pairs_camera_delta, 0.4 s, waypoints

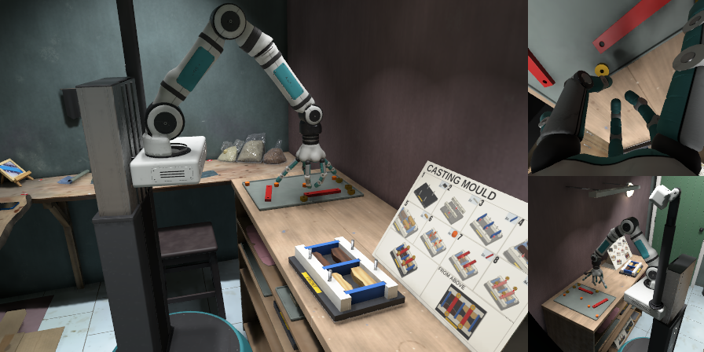R 172 24 1430, 4 95 32, 30 29 -91, 30, tips 0 -23 147, 113 -37 129, 14 18 147, -14 18 147, -113 -37 129. Base. Camera 584, -3 -94 -33

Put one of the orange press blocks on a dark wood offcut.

position x=-5 y=-18 z=+164 rotation rx=+0.9 ry=+17.0 rz=+6.1 grip=-1 thumb thumb_x=+0 thumb_y=+0 thumb_z=+0 index index_x=+0 index_y=+1 index_z=+0 middle middle_x=+0 middle_y=+0 middle_z=+0 ring ring_x=+0 ring_y=+0 ring_z=+0 little little_x=+0 little_y=+0 little_z=+0 | base forward=+0 left=+0 turn_left=+0.0
